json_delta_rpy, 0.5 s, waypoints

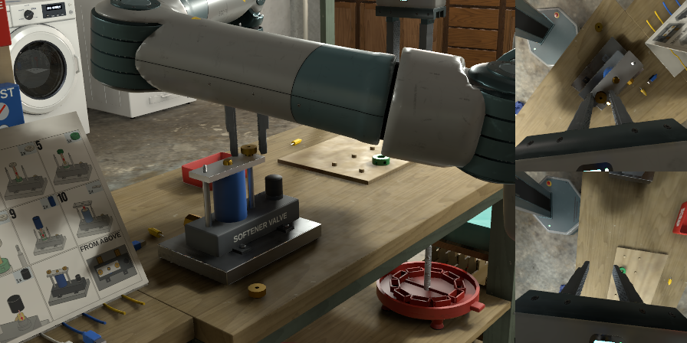R 508 -288 239, 0 0 -100, 100 -1 0, 56. L 582 103 178, 0 -1 -100, 64 77 -1, 38. Base. Camera -237 949 538, 65 -69 -32, -74 -68 -4

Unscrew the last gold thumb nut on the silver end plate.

{"right": {"position": {"x": -0.1, "y": -0.3, "z": -0.1}}, "left": {"position": {"x": -0.5, "y": -0.4, "z": 0.2}, "rotation": {"roll": -0.2, "pitch": -0.3, "yaw": 1.1}, "grip": 0.00}, "base": {"forward": 0.1, "left": 0.1, "turn_left": 0.0}}
